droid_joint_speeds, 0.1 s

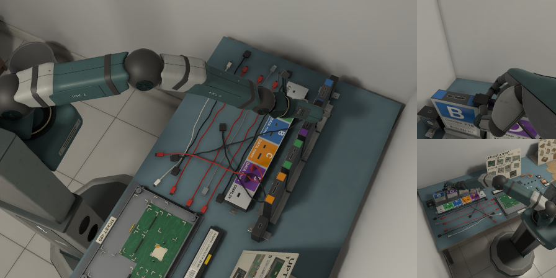R joints 62 76 56 -5 55, 469 -697 141, 63 -15 -76, -22 -97 0, 8, tips 18 30 106, 18 63 107, 6 44 64. Torso joints 768. Base. Camera -305 -755 1431, 39 23 -89, 38 -92 -7

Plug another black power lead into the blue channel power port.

[-0.01, -0.11, 0.09, 0.02, 0.00, 1.00, 0.000, 0.000, 0.000, 0.000, 0.000, 0.000, 0.000, 0.000, 0.000, 0.002, 0.000, 0.000, 0.00]
